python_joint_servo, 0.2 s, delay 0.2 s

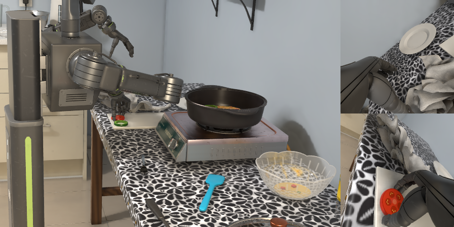R joints 75 -6 -101 113 -144 78 -102, 286 198 22, 0 0 -100, 66 75 0, 54, tips 13 6 105, 20 72 105, 5 72 105, -8 34 55, -18 33 50. L joints -62 72 89 126 87 -81 19, 364 437 225, 0 0 -100, -100 0 0, 81, tips 13 10 103, 18 -89 104, 3 -90 105, -11 -90 102, -24 -88 86. Torso joints 605. Base. Camera -325 -1831 682, 37 88 -29, 93 -37 5
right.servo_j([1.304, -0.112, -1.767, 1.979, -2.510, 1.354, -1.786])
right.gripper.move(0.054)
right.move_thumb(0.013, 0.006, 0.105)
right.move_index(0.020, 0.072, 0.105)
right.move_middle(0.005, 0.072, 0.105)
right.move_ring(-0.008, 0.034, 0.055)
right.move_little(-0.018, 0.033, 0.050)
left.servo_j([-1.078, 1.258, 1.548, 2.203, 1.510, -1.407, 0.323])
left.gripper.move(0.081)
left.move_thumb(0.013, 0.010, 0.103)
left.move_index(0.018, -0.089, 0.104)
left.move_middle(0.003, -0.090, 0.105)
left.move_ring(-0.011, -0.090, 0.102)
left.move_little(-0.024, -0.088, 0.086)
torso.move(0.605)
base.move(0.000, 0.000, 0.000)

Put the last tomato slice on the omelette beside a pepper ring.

right.servo_j([1.294, -0.110, -1.765, 1.976, -2.515, 1.357, -1.795])
right.gripper.move(0.034)
right.move_thumb(0.013, 0.014, 0.104)
right.move_index(0.019, 0.068, 0.105)
right.move_middle(0.006, 0.069, 0.104)
right.move_ring(-0.008, 0.034, 0.054)
right.move_little(-0.018, 0.033, 0.049)
